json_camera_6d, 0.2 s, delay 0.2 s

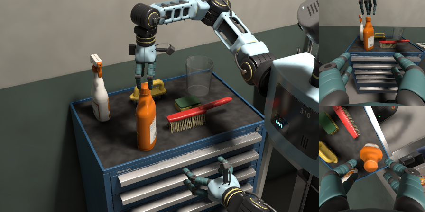R -44 -87 1330, -1 82 57, -9 57 -82, 59, tips 18 -40 130, 19 35 131, -19 36 131, -19 -42 131. L 127 184 1133, -40 -33 86, 91 -24 33, 95, tips 19 55 131, 19 -55 131, -19 -56 131, -19 55 131. Camera 962, -1 -82 -57
{"right": {"position": [-0.044, -0.087, 1.330], "rotation": [0.996, 0.058, -0.066, -0.088, 0.568, -0.818], "gripper": 0.059, "thumb": [0.018, -0.040, 0.130], "index": [0.019, 0.035, 0.131], "middle": [-0.019, 0.036, 0.131], "ring": [-0.019, -0.042, 0.131]}, "left": {"position": [0.127, 0.184, 1.133], "rotation": [-0.100, -0.912, -0.397, 0.911, -0.245, 0.333], "gripper": 0.095, "thumb": [0.019, 0.055, 0.131], "index": [0.019, -0.055, 0.131], "middle": [-0.019, -0.056, 0.131], "ring": [-0.019, 0.055, 0.131]}}

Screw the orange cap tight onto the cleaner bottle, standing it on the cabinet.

{"right": {"position": [0.017, -0.118, 1.303], "rotation": [0.959, 0.270, 0.084, -0.088, 0.566, -0.820], "gripper": 0.061, "thumb": [0.019, -0.039, 0.131], "index": [0.019, 0.038, 0.131], "middle": [-0.019, 0.038, 0.131], "ring": [-0.019, -0.038, 0.131]}, "left": {"position": [0.127, 0.184, 1.133], "rotation": [-0.100, -0.912, -0.397, 0.911, -0.244, 0.333], "gripper": 0.095, "thumb": [0.019, 0.055, 0.131], "index": [0.019, -0.056, 0.131], "middle": [-0.019, -0.055, 0.131], "ring": [-0.019, 0.055, 0.131]}}
